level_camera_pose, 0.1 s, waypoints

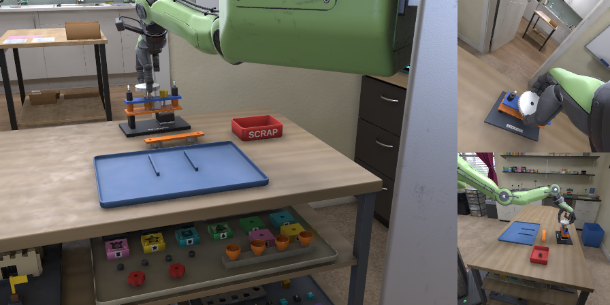R -209 262 1185, 0 100 0, -31 0 95, 54, tips 15 11 124, 24 80 125, 6 81 125, -10 42 56. Base. Camera 1245, 0 36 93, 100 1 0
R448566546500600500469500595054t500500500i500500500m500500500r500500500 B500500500

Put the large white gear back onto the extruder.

R448566547500600501469500595040t501511499i499494500m500494499
